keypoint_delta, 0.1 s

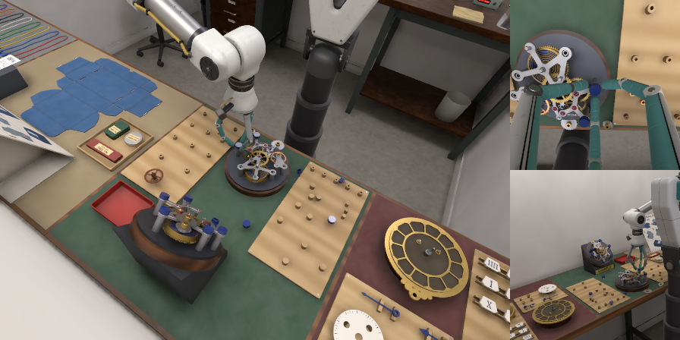R 1 607 559, 1 100 0, -47 0 88, 25, tips 0 -19 200, 16 9 200, -17 10 200. Camera 1547, 6 79 61, 100 -8 0

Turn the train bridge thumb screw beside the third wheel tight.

R499500500516500522486500478t500501500i500500500m500500500
